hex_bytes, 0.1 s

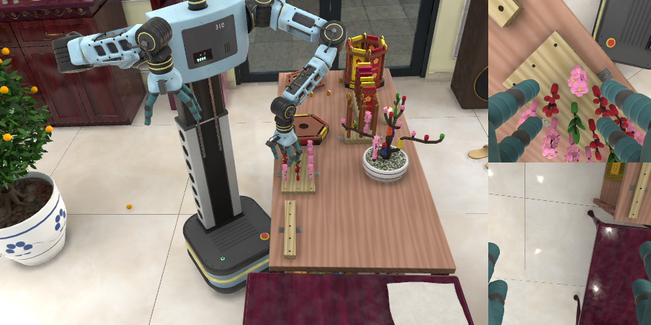R -249 628 969, 0 100 0, 100 0 4, 112, tips 19 -66 131, 19 66 131, -19 66 131, -19 -66 131. L 59 1056 1273, 1 100 1, -67 0 74, 49, tips 19 33 131, 19 -33 131, -19 -33 131, -19 33 131. Base. Camera 1197, -6 64 77, 100 9 0

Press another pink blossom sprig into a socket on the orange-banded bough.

80080080080080080000080080080080080080080080080080080080082C81484D7F17EE7D78D4800800800800800800800800800800800800800800800
